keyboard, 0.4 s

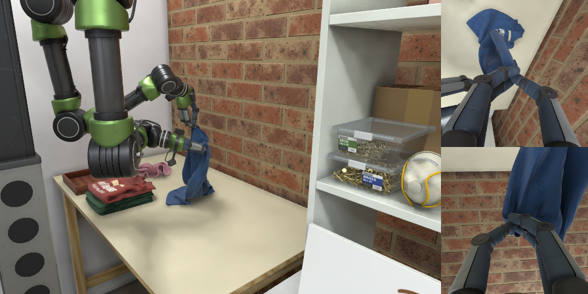R -69 329 1154, 69 37 63, -69 5 72, 0, tips 0 -3 144, 12 -2 144, -12 4 148. L -106 253 1243, 21 92 34, 48 -40 78, 0, tips 0 1 143, 12 0 144, -12 -6 146. Base. Camera 587, 0 27 96, 100 0 0

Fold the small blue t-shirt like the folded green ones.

R> d18 r15 s31 k9 q4 j1 L> a5 r2 s6 k1 e1 j1
